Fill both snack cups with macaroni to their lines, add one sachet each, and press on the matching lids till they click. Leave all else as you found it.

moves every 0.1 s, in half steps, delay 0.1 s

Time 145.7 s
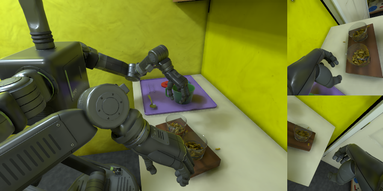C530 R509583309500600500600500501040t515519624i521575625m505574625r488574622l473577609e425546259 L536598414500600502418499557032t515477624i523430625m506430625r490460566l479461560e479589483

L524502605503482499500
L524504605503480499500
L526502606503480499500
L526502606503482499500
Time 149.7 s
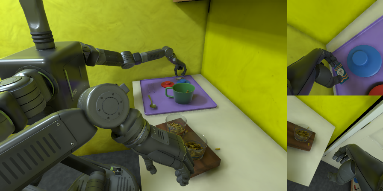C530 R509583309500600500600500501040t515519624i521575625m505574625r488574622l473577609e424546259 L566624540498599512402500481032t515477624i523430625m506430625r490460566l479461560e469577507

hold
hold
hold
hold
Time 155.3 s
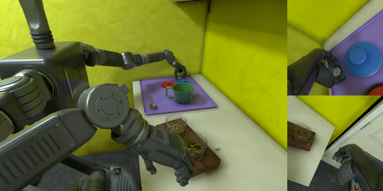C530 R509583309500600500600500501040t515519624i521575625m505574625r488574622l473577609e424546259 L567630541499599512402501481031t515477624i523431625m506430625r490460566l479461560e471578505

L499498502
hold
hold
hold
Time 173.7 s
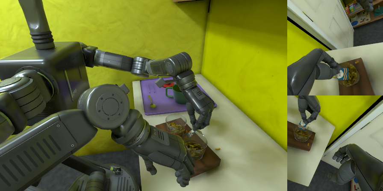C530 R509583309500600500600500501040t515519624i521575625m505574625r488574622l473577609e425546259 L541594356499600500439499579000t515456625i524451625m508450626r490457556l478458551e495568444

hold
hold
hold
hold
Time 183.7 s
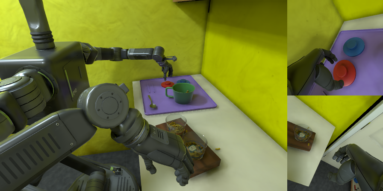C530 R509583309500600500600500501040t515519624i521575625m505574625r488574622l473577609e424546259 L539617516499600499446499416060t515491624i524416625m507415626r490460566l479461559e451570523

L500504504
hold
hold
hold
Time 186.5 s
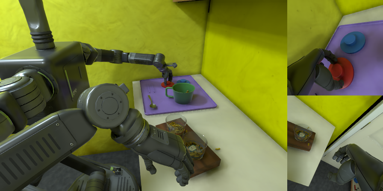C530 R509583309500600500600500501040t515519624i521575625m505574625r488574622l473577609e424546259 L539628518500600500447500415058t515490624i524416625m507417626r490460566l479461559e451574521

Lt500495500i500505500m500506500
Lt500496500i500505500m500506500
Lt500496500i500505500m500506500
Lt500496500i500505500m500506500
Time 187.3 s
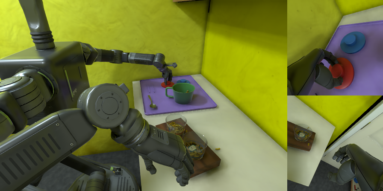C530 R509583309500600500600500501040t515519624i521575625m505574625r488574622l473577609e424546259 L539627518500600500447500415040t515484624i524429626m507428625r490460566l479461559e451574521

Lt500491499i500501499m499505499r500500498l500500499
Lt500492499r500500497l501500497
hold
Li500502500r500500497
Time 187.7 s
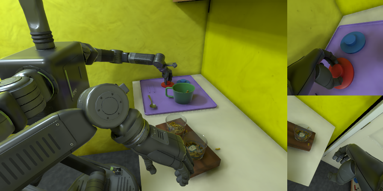C530 R509583309500600500600500501040t515519624i521575625m505574625r488574622l473577609e424546259 L539627518500600500447500415038t515482624i524428625m506429625r490460564l479461558e451574521

Lr500500497l500499498
hold
hold
Li499502500r499499499l500499499
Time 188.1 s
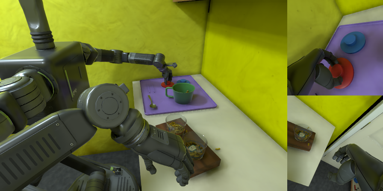C530 R509583309500600500600500501040t515519624i521575625m505574625r488574622l473577609e424546259 L539627518500600500447500415037t515481624i524428625m506429625r491460561l479460555e451574521

hold
hold
L500486500
L499468497
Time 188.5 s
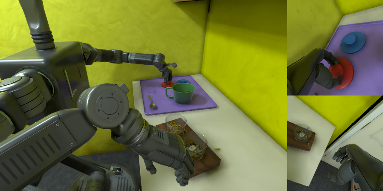C530 R509583309500600500600500501040t515519624i521575625m505574625r488574622l473577609e424546259 L539627518500600500447500415037t515481624i523428626m506429625r490459560l478459554e451574521

L499440488500502500500
L496418476500504500500m501504499r500499499e505472507
L496418449500508500500l500500499e513474502
L492430420500514500500t500494499i500503499
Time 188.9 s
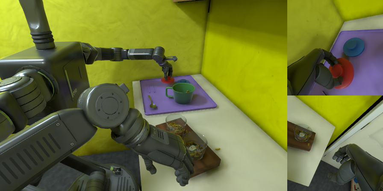C530 R509583309500600500600500501040t515519624i521575625m505574625r488574622l473577609e424546259 L539614514500600500445500416037t515481624i523428626m506429625r490459560l478459554e451570522

L490444403500518500500t500493499
L490450399499518502500m500505499r500500499
L490456399499518502500l501500499
L491462400500520500500r500499498
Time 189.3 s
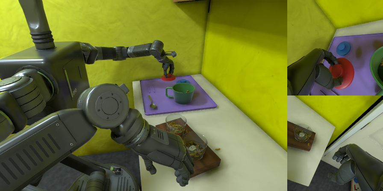C530 R509583309500600500600500501040t515519624i521575625m505574625r488574622l473577609e424546259 L537602494500600500435500424037t515481624i524429625m507429625r490458559l478459554e456569520

L490472403500518500500e538502472
L491482406499518502500e539504470
L490490408499518502500e540508464
L491494406499518502500e542512460
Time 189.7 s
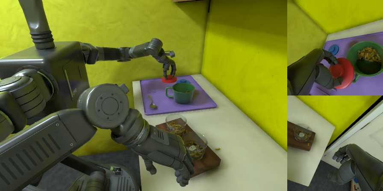C530 R509583309500600500600500501040t515519624i521575625m505574625r488574622l473577609e424546259 L535597471500600500425500434037t515481624i524429625m507429625r490458558l479459553e467570512

L492494407498516499500e541510458
L491496406498516499500e542494460
L490494408500516500500e544470466
L490494408500518500500e546454465
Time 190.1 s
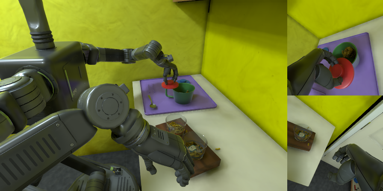C530 R509583309500600500600500501040t515519624i521575625m505574625r488574622l473577609e424546259 L534596453500600500418500443037t515481624i524429625m507429625r490458558l479459553e474571506

L489494410499518502500e545448462
L489496410499516502500e543456454
L490494408498516499500e541460449
L490494408498518499500e539468443
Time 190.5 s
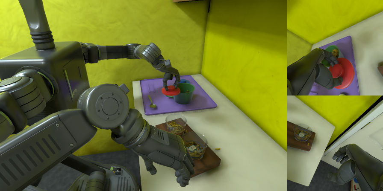C530 R509583309500600500600500501040t515519624i521575625m505574625r488574622l473577609e424546259 L532596431500600500411500455037t515481624i524429625m507429625r490458558l479459553e486559494

L490496408499518502500e536468440
L491496411500518500500e533476434
L491494411498516499500e528488434
L490494412498516499500e526498430
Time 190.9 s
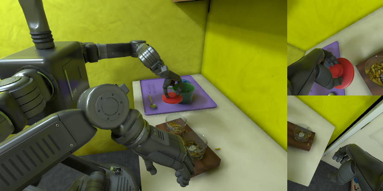C530 R509583309500600500600500501040t515519624i521575625m505574625r488574622l473577609e424546259 L531595414500600501406500465037t515481624i524429625m507429625r490458558l479459553e491554484

L491494424500514500500e519498438
L493496443500512500500e512498453
L495496469
L495498491498502499500
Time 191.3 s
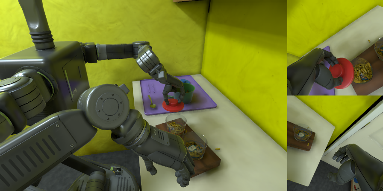C530 R509583309500600500600500501040t515519624i521575625m505574625r488574622l473577609e425546259 L529594398499600501403499474037t515481624i524429625m507429625r490458558l479459553e496554471

hold
hold
hold
hold
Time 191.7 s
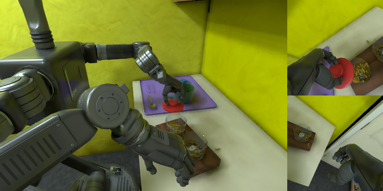C530 R509583309500600500600500501040t515519624i521575625m505574625r488574622l473577609e425546259 L529594398500600500403500474037t515481624i524429625m507429625r490458558l479459553e496554471

L499498502
hold
hold
hold
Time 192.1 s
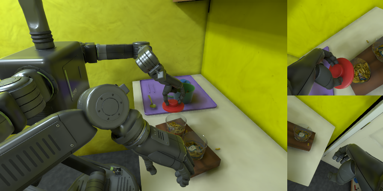C530 R509583309500600500600500501040t515519624i521575625m505574625r488574622l473577609e425546259 L529594398500600500403500474037t515481624i524429625m507429625r490458558l479459553e496554471

hold
hold
hold
hold
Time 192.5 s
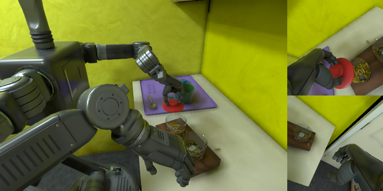C530 R509583309500600500600500501040t515519624i521575625m505574625r488574622l473577609e425546259 L529594398500600500403500474037t515481624i524429625m507429625r490458558l479459553e496554471

hold
hold
hold
hold
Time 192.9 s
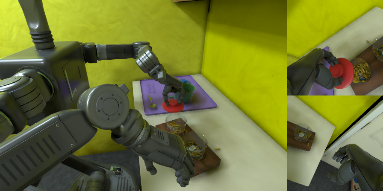C530 R509583309500600500600500501040t515519624i521575625m505574625r488574622l473577609e425546259 L529594398500600500403500474037t515481624i524429625m507429625r490458558l479459553e496554471

hold
hold
hold
hold
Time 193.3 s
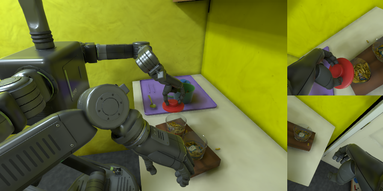C530 R509583309500600500600500501040t515519624i521575625m505574625r488574622l473577609e425546259 L529594398500600500403500474037t515481624i524429625m507429625r490458558l479459553e496554471

hold
hold
Lt501492499i500502500m499505498
hold
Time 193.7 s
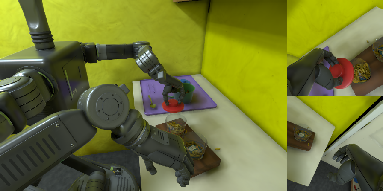C530 R509583309500600500600500501040t515519624i521575625m505574625r488574622l473577609e425546259 L529594398500600500403500474037t515481624i524429625m507429625r490458558l479459553e496554471

hold
hold
hold
hold
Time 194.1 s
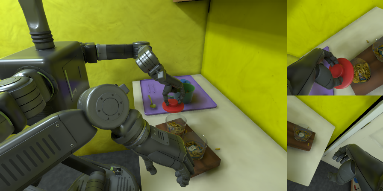C530 R509583309500600500600500501040t515519624i521575625m505574625r488574622l473577609e425546259 L529594398500600500403500474037t516481624i524429625m506430625r490458558l479459553e496554471

hold
hold
hold
hold
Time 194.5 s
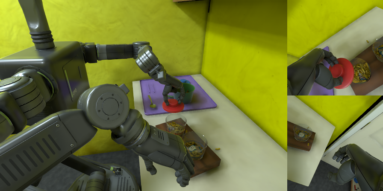C530 R509583309500600500600500501040t515519624i521575625m505574625r488574622l473577609e425546259 L529594398500600500403500474037t516481624i524429625m506430625r490458558l479459553e496554471

hold
hold
hold
hold
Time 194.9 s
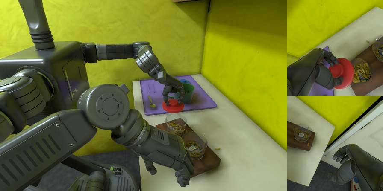C530 R509583309500600500600500501040t515519624i521575625m505574625r488574622l473577609e425546259 L529594398500600500403500474037t516481624i524429625m506430625r490458558l479459553e496554471

hold
hold
Lt499493499
hold
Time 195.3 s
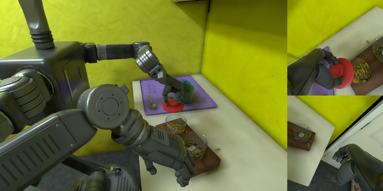C530 R509583309500600500600500501040t515519624i521575625m505574625r488574622l473577609e425546259 L529594398500600500403500474037t516481624i524429625m506430625r490458558l479459553e496554471

hold
hold
hold
hold
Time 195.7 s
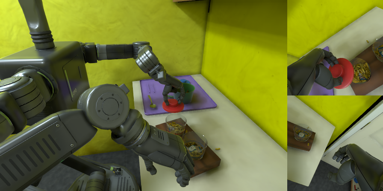C530 R509583309500600500600500501040t515519624i521575625m505574625r488574622l473577609e425546259 L529594398500600500403500474037t515481624i524429625m506430625r490458558l479459553e496554471

hold
hold
hold
hold
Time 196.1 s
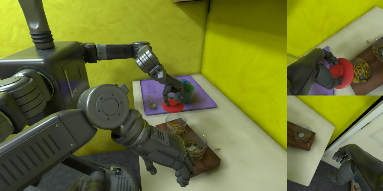C530 R509583309500600500600500501040t515519624i521575625m505574625r488574622l473577609e425546259 L529594398500600500403500474037t515481624i524429625m506430625r490458558l479459553e496554471

hold
hold
hold
hold
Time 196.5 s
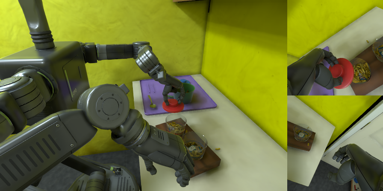C530 R509583309500600500600500501040t515519624i521575625m505574625r488574622l473577609e425546259 L529594398500600500403500474037t515481624i524429625m506430625r490458558l479459553e496554471

L499502488
L503508472
L503514457
L502518450
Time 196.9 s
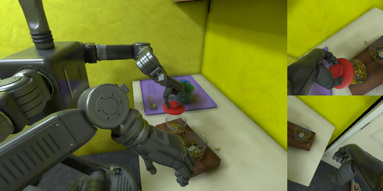C530 R509583309500600500600500501040t515519624i521575625m505574625r488574622l473577609e425546259 L530596394500600500403500474037t515481624i524429625m506430625r490458558l479459553e497554468

L501522458
L502526474
L500526491
L500524500
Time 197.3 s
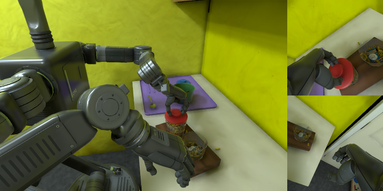C530 R509583309499600500600500501040t515519624i521575625m505574625r488574622l473577609e425546259 L531601386499600500403499474037t515481624i524429625m506430625r490458558l479459553e498557459

L498514504
hold
L497498501
hold
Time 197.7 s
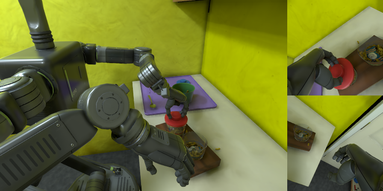C530 R509583309500600500600500501040t515519624i521575625m505574625r488574622l473577609e425546259 L531604386500600500403500474037t515482624i524429625m506429625r490458558l479459553e497559459

hold
hold
L499500502
L499506502
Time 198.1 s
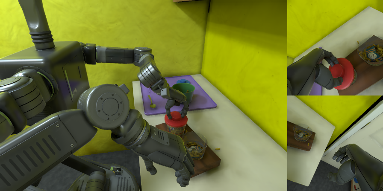C530 R509583309500600500600500501040t515519624i521575625m505574625r488574622l473577609e425546259 L530604386500600500403500474038t515482624i524429625m506429625r490458558l479459553e497559459

L499512502
L499512502
L499512502
L498514504
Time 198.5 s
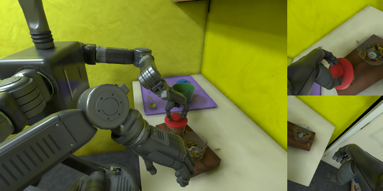C530 R509583309500600500600500501040t515519624i521575625m505574625r488574622l473577609e425546259 L531606386500600500403500474038t515482624i524429625m506429625r490458558l479459553e497560459

L498518504
L498520504
L498522504
Li500503499m500504500
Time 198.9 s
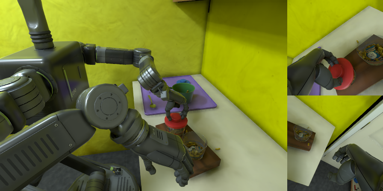C530 R509583309500600500600500501040t515519624i521575625m505574625r488574622l473577609e425546259 L531606386501600499403500474038t514482624i524429625m506430624r490458558l479459553e497561459

L497524501
hold
hold
hold
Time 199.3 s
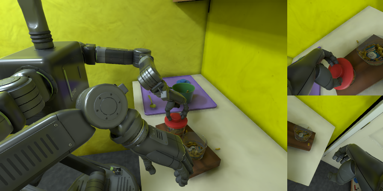C530 R509583309500600500600500501040t515519624i521575625m505574625r488574622l473577609e424546259 L531607386500600499403500474038t514482624i524429625m506429625r490458558l479459553e497561459

hold
hold
hold
hold
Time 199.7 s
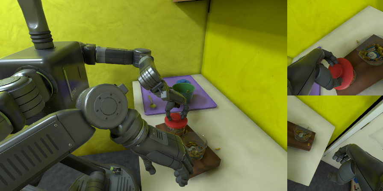C530 R509583309500600500600500501040t515519624i521575625m505574625r488574622l473577609e424546259 L531607386500600499403500474038t514482624i524429625m506429625r490458558l479459553e497561459

hold
hold
L498508504t501495500i500501500m500502500
L498492504t500499500i500501500m500501500
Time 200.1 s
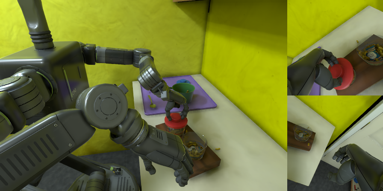C530 R509583309500600500600500501040t515519624i521575625m505574625r488574622l473577609e424546259 L530606386500600500403500474038t514482624i524429625m506429625r490458558l479459553e497561459

L499476502t500501500i500499500m500499500
L500462504i500501500m500501500
L503454521i500499500m500499500
L509458545t500504500i500493500m500493500r500500502l500500502
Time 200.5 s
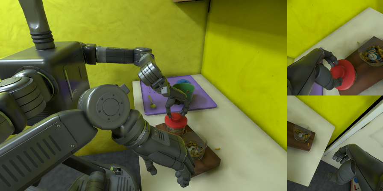C530 R509583309500600500600500501040t515519624i521575625m505574625r488574622l473577609e425546259 L531601387500600500403500474039t514483624i524429625m506429625r490458558l479459553e497559459

L520476572500498500500t500509500i500487500m500487500r500500503l500501504
L527492594500496500500t501508500r500502506e487492576
L529502604500496500500t501504500m501493500r500501504l500500503e480494586
L528502605500496500500l500500502e475494586
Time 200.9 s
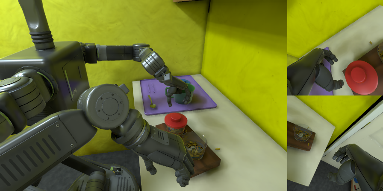C530 R509583309500600500600500501040t515519624i521575625m505574625r488574622l473577609e425546259 L535597403500600500404500472058t515491624i524417625m506417625r490459562l478460556e496557471

L529502604r500500502l500500502
L529500604500496500500r500500502
L529500604500496500500
L529502604500496500500r500501501
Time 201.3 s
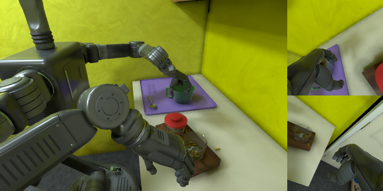C530 R509583309500600500600500501040t515519624i521575625m505574625r488574622l473577609e425546259 L541598425500600500405500470059t515490624i524416625m507416625r490459565l478460558e489556489

L529502604500496500500r500501501l501501501e460492563
L528502605500496500500
L529500604500496500500
L529504604
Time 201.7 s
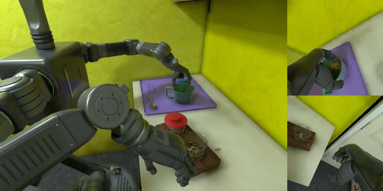C530 R509583309500600500600500501040t515519624i521575625m505574625r488574622l473577609e424546259 L548598446499600500405499468059t515490624i524416625m507416625r490460566l479461559e480555503

L529502604500496500500
L529500604e464492538
L531502604501496498500e469488531
L530502602501496498500
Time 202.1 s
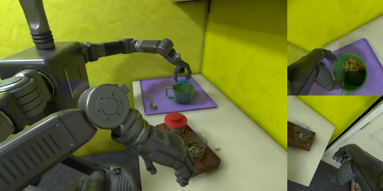C530 R509583309500600500600500501040t515519624i521575625m505574625r488574622l473577609e424546259 L554599468499600500406499465059t515490624i524416625m507416625r490460566l479461559e472555512

L528508601500496500500
L528516601500496500500
L528526601
L528532596501496498500
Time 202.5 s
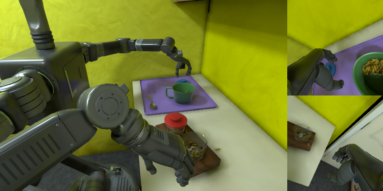C530 R509583309500600500600500501040t515519624i521575625m505574625r488574622l473577609e424546259 L560602490499600500407499463059t515490624i524416625m507416625r490460566l479461559e467555516

L526538596
L526540591501496498500
L526542588e508510493
L524538579501498498500e512508488
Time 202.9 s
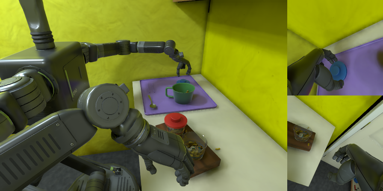C530 R509583309500600500600500501040t515519624i521575625m505574625r488574622l473577609e424546259 L566610510499600500408499460059t515490624i524416625m507416625r490460566l479461559e466558517

L516532557501498498500
L508528533
L504516515
hold
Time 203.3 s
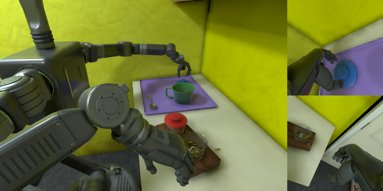C530 R509583309500600500600500501040t515519624i521575625m505574625r488574622l473577609e424546259 L569617521499600500408499460059t515490624i524416625m507416625r490460566l479461559e468560514

hold
hold
hold
hold
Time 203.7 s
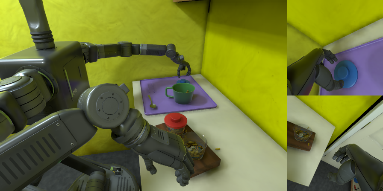C530 R509583309500600500600500501040t515519624i521575625m505574625r488574622l473577609e424546259 L569618521499600501408500460059t515490624i524416625m507416625r490460566l479461559e468560514

L499498497
hold
hold
hold
